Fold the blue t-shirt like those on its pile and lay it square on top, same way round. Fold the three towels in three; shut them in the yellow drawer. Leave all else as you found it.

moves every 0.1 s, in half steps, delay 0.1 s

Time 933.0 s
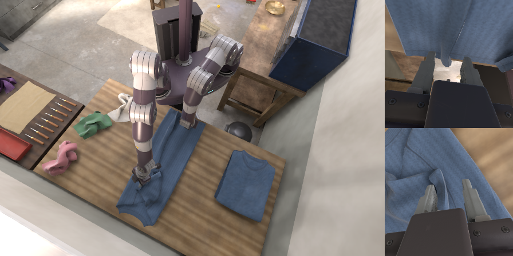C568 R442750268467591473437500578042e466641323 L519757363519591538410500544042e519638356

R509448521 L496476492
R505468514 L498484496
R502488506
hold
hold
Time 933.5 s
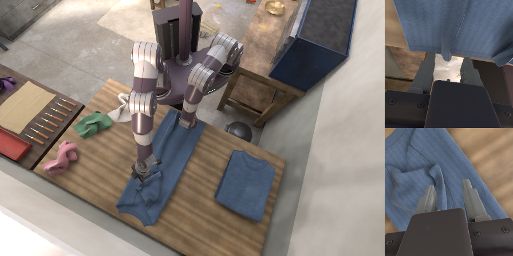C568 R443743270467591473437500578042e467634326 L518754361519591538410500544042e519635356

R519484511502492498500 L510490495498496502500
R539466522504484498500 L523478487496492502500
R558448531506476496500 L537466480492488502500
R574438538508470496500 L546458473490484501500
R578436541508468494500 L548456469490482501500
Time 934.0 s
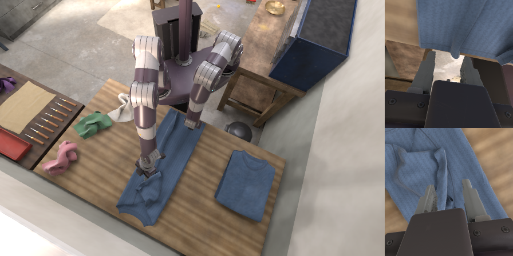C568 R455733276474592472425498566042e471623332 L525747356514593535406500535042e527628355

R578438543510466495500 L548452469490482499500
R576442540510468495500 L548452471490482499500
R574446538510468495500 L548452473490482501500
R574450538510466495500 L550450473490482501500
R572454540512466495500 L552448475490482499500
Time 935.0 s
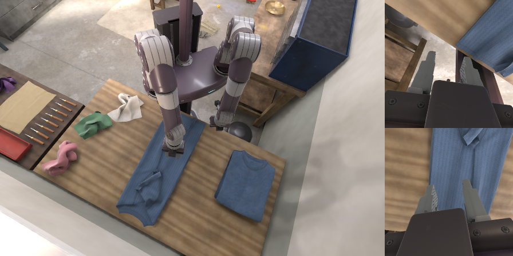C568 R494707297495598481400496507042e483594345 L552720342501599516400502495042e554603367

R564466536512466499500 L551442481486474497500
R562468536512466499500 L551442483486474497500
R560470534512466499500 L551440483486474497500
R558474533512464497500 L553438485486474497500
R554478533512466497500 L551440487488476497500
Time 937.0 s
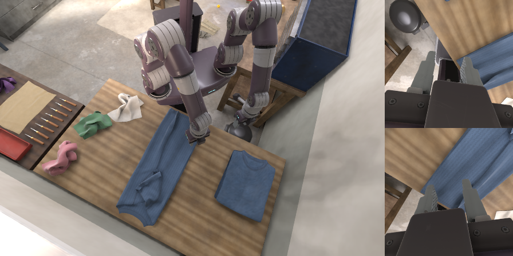C568 R518696310502600497408500460042e489590351 L573696334501600497408500460042e563590385

B499502480
B499503469
B499504459
B499505451
B499506443
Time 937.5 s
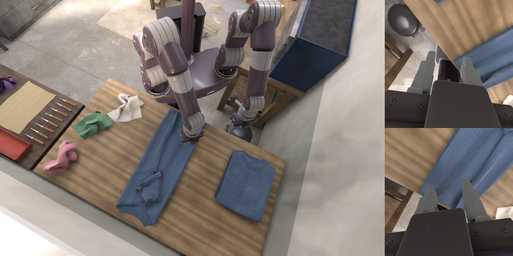C568 R509696311501600497404500471042e483590356 L566696329501600497405500470042e561590379

B499507435
B499507430
B498508426
B498508423
B499508422
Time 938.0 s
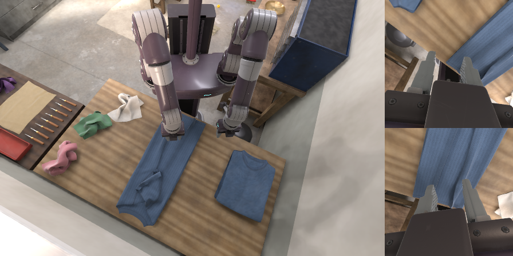C568 R487696316500600496400500496042e474590366 L547696318500600497400500496042e555590368

B499508423
B498508425
B498507427
L502498504 B499507433
B499506439
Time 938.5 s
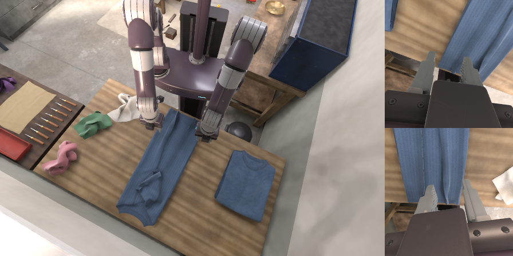C568 R465696328499600496403500525042e467590380 L523696313499600497403500525042e546590358

B499505446
B499505454
B499504463
B499503474
B500502484
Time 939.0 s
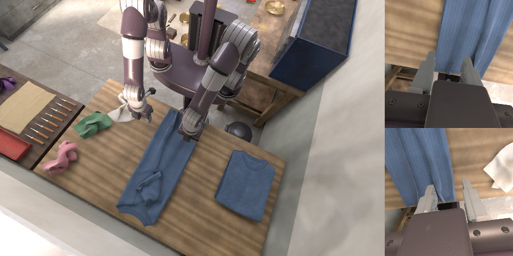C568 R454696339499600497409500542042e465590389 L509696314498600497409500542042e539590354

hold
hold
hold
hold
R502502504500500500524 L504502504500500500524
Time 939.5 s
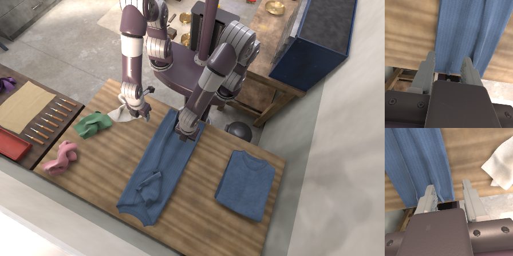C568 R453696340499600497410500544042e465590389 L507696314498600497410500543042e539590354

R507518514504500498500 L513520511504500498500
R512540527508500496500 L525540517508500496500
R518566537512500495500 L539564524512500495500
R523582545514500493500 L548580531514500493500
R525584550517500491500 L550586535517500491500
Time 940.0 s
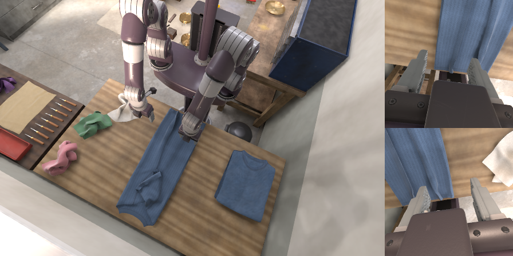C568 R456708346502600504410500544066e464595381 L514707318501600505410499543066e536595347

R525580550519500491500 L546582537517500491500
R523578547517500491500 L542578536517500491500
R524574543517500491500 L538574536515500491500
R524572541516500493500 L534572536515500491500
R524568539516500493500 L530570536517500491500
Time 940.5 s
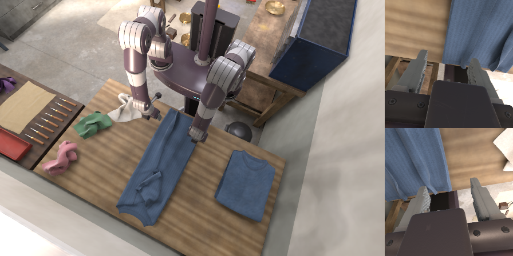C568 R463730358510597522410500544066e462611366 L525730328510597521410500543066e530610333

R522562537517500491500 L524566533517500491500
R520560535515500491500 L518564533514500493500
R520560533508500494500 L516564535508500496500
R520558529 L512564535
R520556527 L508560533500502500500
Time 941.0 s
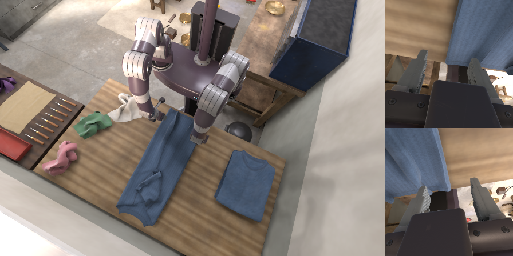C568 R469749367516593534410500543066e462629357 L531749337516593534410500543066e525628324

R519550523 L502554530
R517538513 L497542524
R520526503 L491528518
R528516494 L477516517
R535510486 L465510520
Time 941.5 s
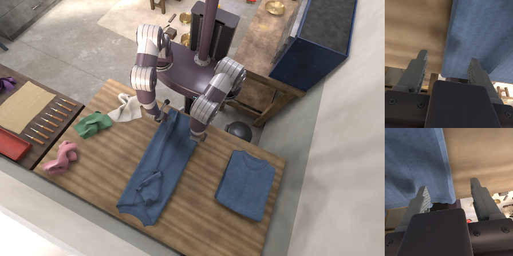C568 R474760371516593534410500543066e467638354 L530761344517593534410500544066e519639325

R537508484 L463508522
R531508484500502500500 L467508518
R521512489 L477510511
R508514496 L492512504
R502512500 L498512500
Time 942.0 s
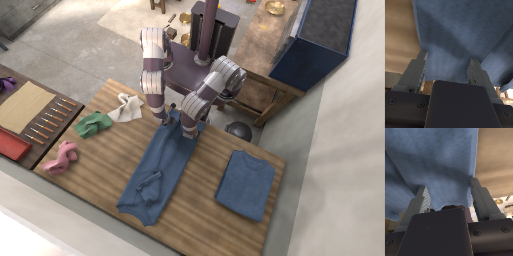C568 R482764367516593534410500544066e473642353 L522765348517593533410501544066e513642329

R500510500 L500510502
hold
hold
hold
hold
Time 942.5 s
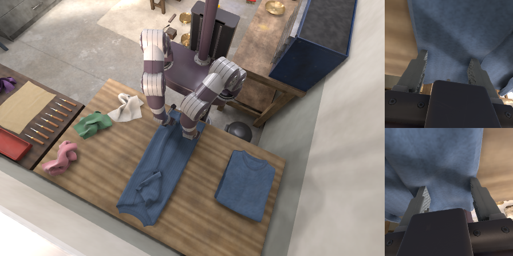C568 R482765367517593534410500544066e473643353 L522766348517593533410501544066e513643329

hold
R504500508 L504504508
R507500516 L507504516
R511500525 L512504527
R514500531 L516504533
R514500533 L518504533
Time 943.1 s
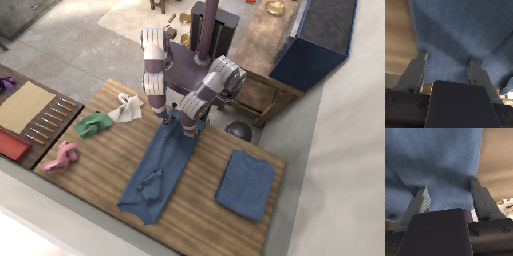C568 R484765371517593533410500544066e475643355 L524766352517593533410501544066e513643332

R514502531 L516504529
R513500525 L514504527
R509500523 L513504525
R507502520 L511504521
R507500518 L509504517
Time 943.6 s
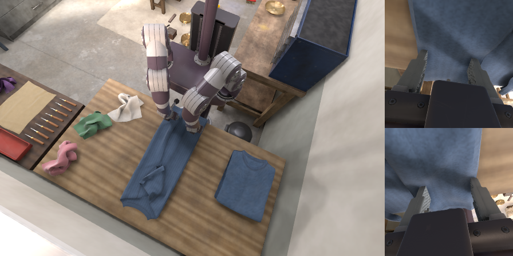C568 R487766377517593533410501544066e478643358 L527766357517593533410501544066e514643336

R505500514 L507504514
R503500510 L505502510
R504492506 L504494508
R502482504 L502486504
R500472500 L500476500
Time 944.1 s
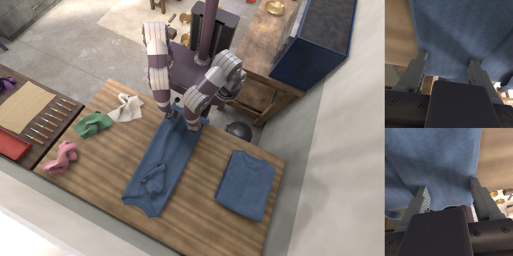C568 R488764378517593533410501544066e478641360 L528764359517593533410500544066e515642337

R496464494 L496466494
R491458479 L491458481
R486454469 L484454469
R484460467 L484458467
R488470473 L488468473
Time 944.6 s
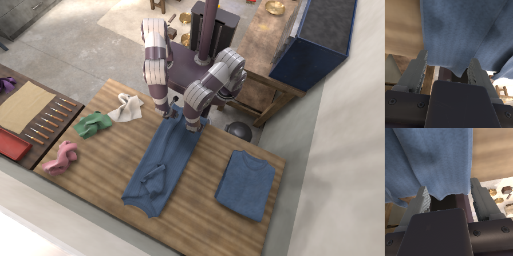C568 R485753372517593533410501544066e475630358 L525754353516593533410500544066e516631334

R493482486 L493482486
hold
hold
hold
hold
hold
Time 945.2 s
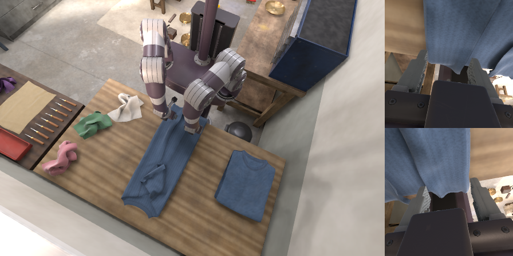C568 R484750370516593534410500544066e474628357 L524751351517593534410500544066e516629333

hold
L498500502
hold
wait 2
R497492482496500502470 L495490484496500502471
R492482461492500504500 L490480461492500504500
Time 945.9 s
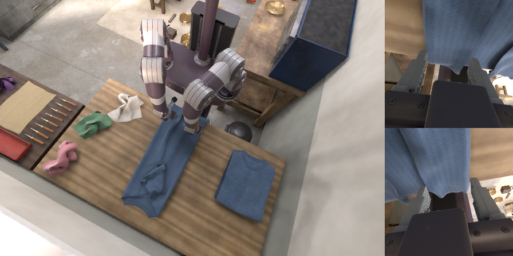C568 R484750370516593533410500544065e474628357 L523751350517593533410500544066e516628333

R487470441488500505500 L485470439488498507500
R482464423484500507500 L480464425483500509500
R481462415483500509500 L479460419482500507500
R481460417483498509500 L479458417482500507500
R481460417481498509500 L481458417484500507500
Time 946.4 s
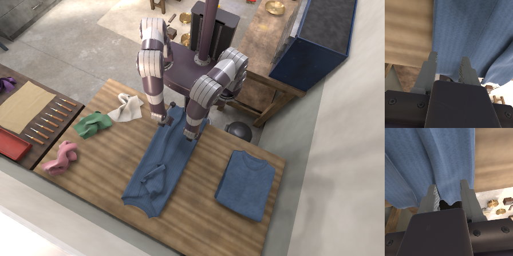C568 R479741350510597521410500544036e473618358 L518742331510597520410500543037e522617331

R479462417481500509500 L481458417484500507500
R479462419484500507500 L481458417484500507500
R479460419486500507500 L481458417484500507500
R479460417486500507500 L481458415484500505500
R479460419486500507500 L481458417486500505500
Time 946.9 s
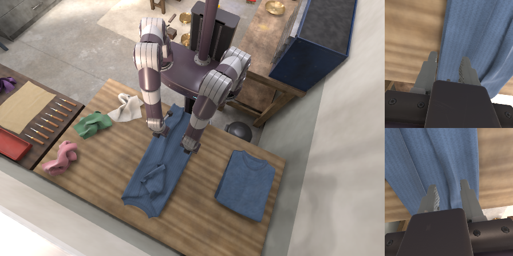C568 R473730326503600506410500544036e472613359 L513731307502600506410500544037e528611330

R477462421486500507500 L481458417486500507500
R477460419486500507500 L481458417486500507500
R479460419486500507500 L483458419486500507500
R479462419486500507500 L483458419484500507500
R477460421486500507500 L483458417484500505500
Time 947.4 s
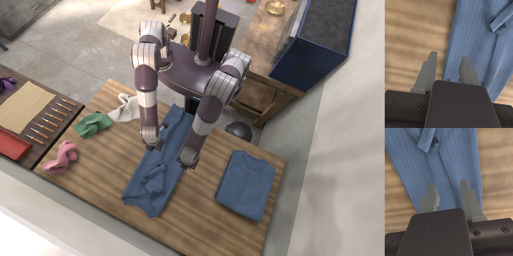C568 R467719303496600493410500544036e470613356 L508720283496600493410499544037e531609327

R477460421484500507500 L483458417486500505500
R477462421484500507500 L481456417486500507500
R476462423486500507500 L483458421486500507500
R482468437488500505500 L486466435488500505500
R486478457490500503500 L491476455490502503500
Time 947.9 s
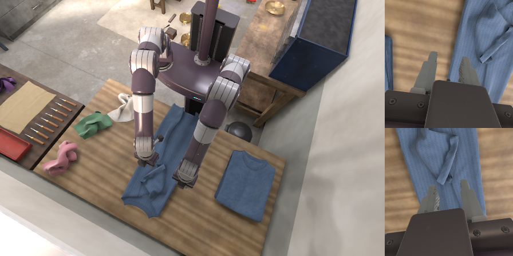C568 R460709281490597480410500544036e469617352 L503709260490598480410500544037e532611322

R493488480494500504500 L495486480
hold
L500496502
hold
hold
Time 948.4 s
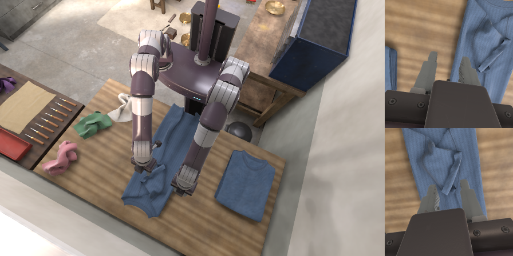C568 R459707277488597477410500544036e469618351 L502707255489597477410500544037e532611321

hold
R498498502
R498498504
hold
hold
hold
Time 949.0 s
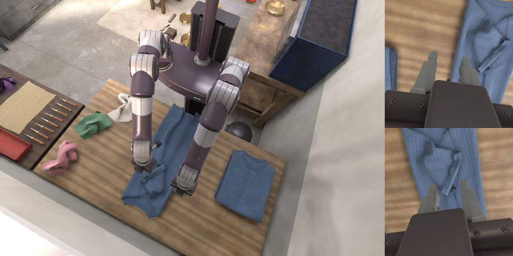C568 R459707277488597477410500544036e469618351 L502707255489597477410500544037e532611321

R500502502 L500502502
R500510502e498518498 L500510502e500516500
R500524502e498530498 L500522502e500528500
R500536502e498540498 L500534504e500538500
R500544502e498546496 L500544502e498546498
R500550504e498550496 L500552502e498550496
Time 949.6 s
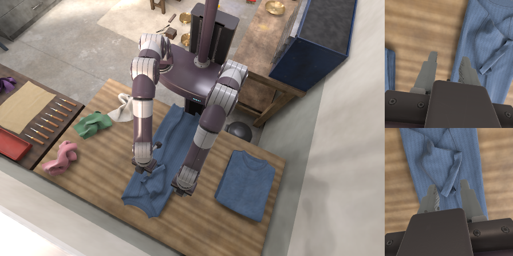C568 R459714277488597477410500544036e469626351 L502714256489597477410500544037e532620321

R500548504e498550496 L500548502e498548496
R500540502e498546498 L500540502e500544500
R500540502e498546498 L500540504e500544500
R500540504e498546498 L500540504e500544500
R500540504e498546498 L500540502e500544500
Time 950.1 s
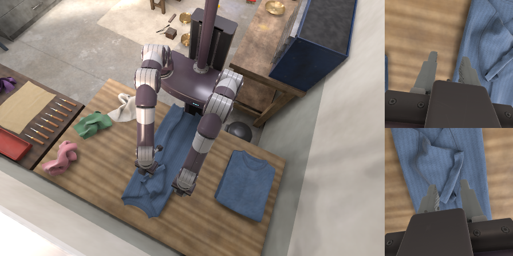C568 R459727277488597477410500544036e469639351 L502727256489597477410500544037e532632321

R500540502e498546498 L500540502e500546498
R500542502e498548498 L500542502e500546498
R500542502e498546498 L500540502e500546500
R500538502e498544498 L500538502e500544500
R500530504e498540500 L500530502e500538502
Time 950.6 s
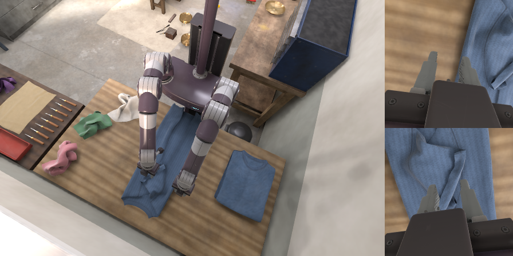C568 R459739277488597477410500544036e469651350 L502739255489597477410500544037e532644321

R500518504e500530502 L500520504e502528502
hold
hold
R500500502
hold
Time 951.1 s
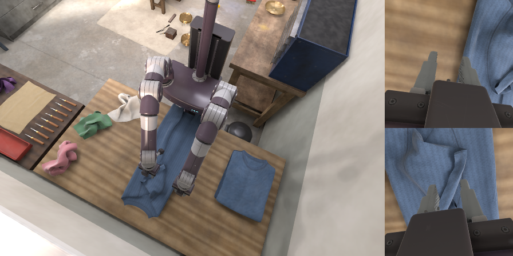C568 R459742277488597477410500544036e469654351 L502742256489597477410500544037e532647321

hold
R500498502 B501499500
B508494500
B520485500
B532476501
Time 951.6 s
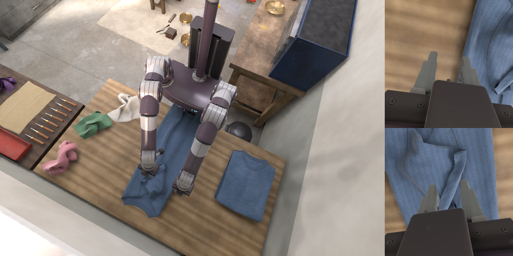C568 R457742276488596476410499544036e464654349 L500742255488597477410500544037e527648319

B539471501
B541470501
B537472501
B528479501
B516488500
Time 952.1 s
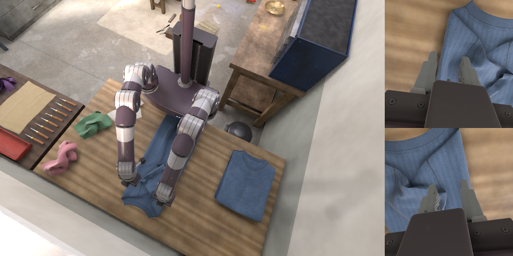C568 R433743263489597477410500544036e443654337 L476743242489597477410501544037e506647308

hold
hold
hold
hold
hold
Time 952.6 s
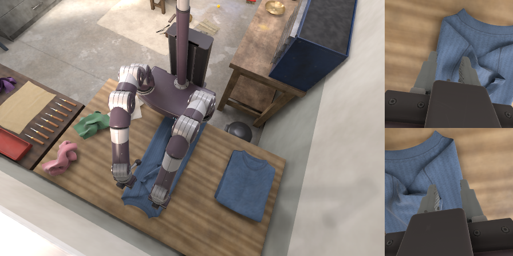C568 R432742263488596476410500544036e441654336 L475742241489597477410500544037e504647307

hold
hold
hold
hold
hold
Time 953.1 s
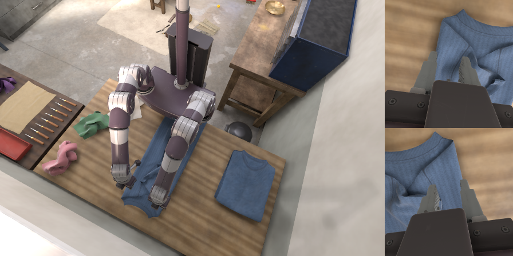C568 R431742262488597477410500544036e441654336 L475742241489597477410500544037e504647307

R495510490500496500500 L494512492
R489524475500492500500 L487526481
R482538461500486500500 L482542471
R481544453500482500500 L480552467
R482546459498482500500 L482552471
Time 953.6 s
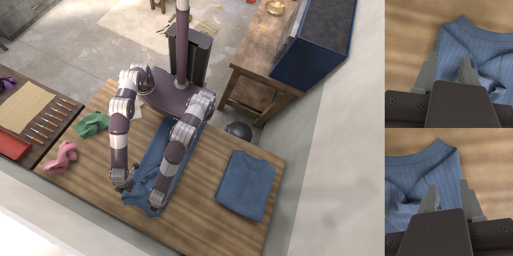C568 R429749255490597477407500536036e439666330 L472750236489597478410500544037e501657301

R488544471498482500500 L485546477
R493538486498486500500 L493540490
R496534496498492500500 L496536498498498502500
R500532500498496500500 L498532500
R500530502 L500530502
